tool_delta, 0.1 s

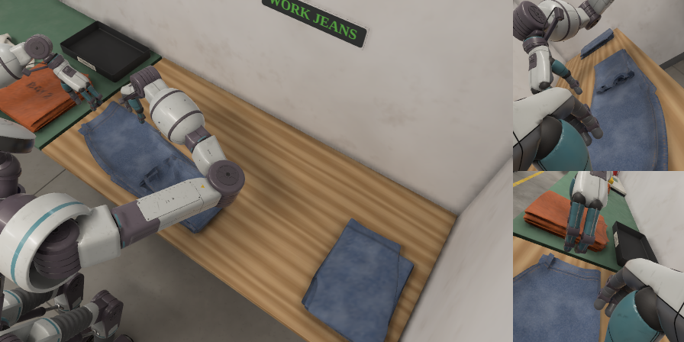R -409 1198 1124, 0 100 -6, -61 5 79, 58, tips 21 19 153, 30 97 155, 6 97 155. L -609 1196 1167, 11 99 -1, -91 11 40, 58, tips 22 -19 153, 30 -97 155, 6 -97 155. Base. Camera 1348, 4 81 58, 100 -4 0

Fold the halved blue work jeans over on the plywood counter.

R496530504500500496501t500500500i500500500m500500500 L509509512501499504501t500500500i500500500m500500500 B500500500
